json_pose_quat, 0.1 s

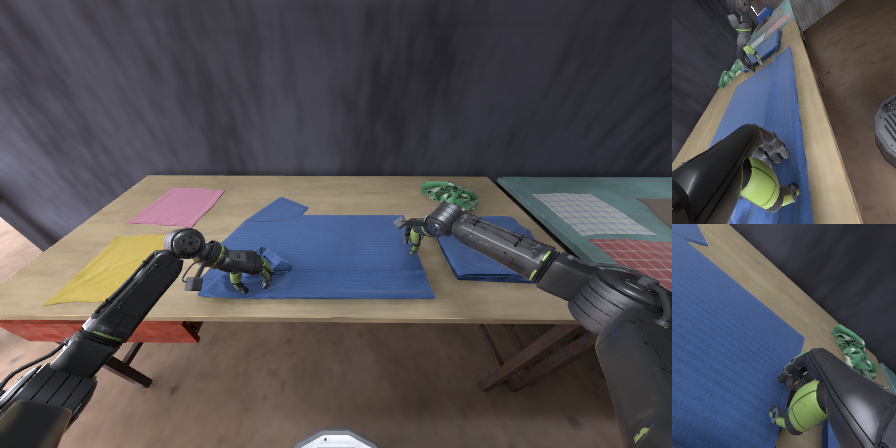R 629 -246 837, 0 1 -100, 100 1 0, 33, tips 15 23 124, 21 71 126, 4 71 125, -12 72 121, -27 74 109. L 478 228 825, 0 -1 -100, -34 94 -1, 37, tips 15 -21 124, 21 -73 125, 4 -73 125, -13 -73 121, -28 -75 110. Base. Head 0 40. Camera 106 0 1370, 77 0 -64, 0 -100 0
{"right": {"position": [0.629, -0.246, 0.837], "rotation": [0.002, -0.704, -0.710, -0.002], "gripper": 0.033, "thumb": [0.015, 0.023, 0.124], "index": [0.021, 0.071, 0.126], "middle": [0.004, 0.071, 0.125], "ring": [-0.012, 0.072, 0.121], "little": [-0.027, 0.074, 0.109]}, "left": {"position": [0.478, 0.228, 0.825], "rotation": [0.001, 0.173, -0.985, 0.005], "gripper": 0.037, "thumb": [0.015, -0.021, 0.124], "index": [0.021, -0.073, 0.125], "middle": [0.004, -0.073, 0.125], "ring": [-0.013, -0.073, 0.121], "little": [-0.028, -0.075, 0.110]}, "base": [0.000, 0.000, 0.000], "head": [0.000, 0.699]}

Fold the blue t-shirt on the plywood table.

{"right": {"position": [0.630, -0.246, 0.835], "rotation": [0.003, -0.704, -0.710, -0.002], "gripper": 0.034, "thumb": [0.015, 0.022, 0.124], "ring": [-0.013, 0.071, 0.121], "little": [-0.028, 0.073, 0.110]}, "left": {"position": [0.479, 0.228, 0.824]}, "base": [0.006, 0.000, 0.000], "head": [0.001, 0.699]}
